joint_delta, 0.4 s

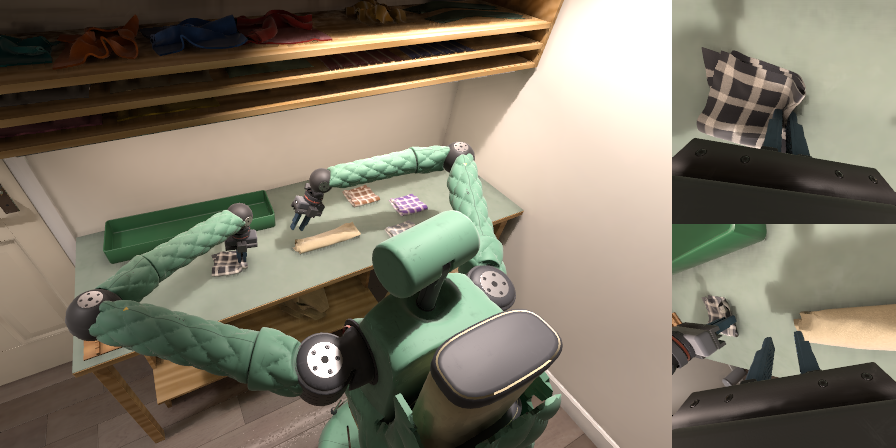R joints 103 34 -101 113 105 -56 -104, 681 60 101, 0 46 -89, -1 -89 -46, 29. L joints 100 56 -104 117 88 -86 -129, 691 282 15, 2 9 -100, -16 -98 -9, 7. Torso joints 456. Base. Camera -263 420 1045, 64 -36 -68, -45 -89 4

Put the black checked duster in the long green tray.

L499501499498499497497501
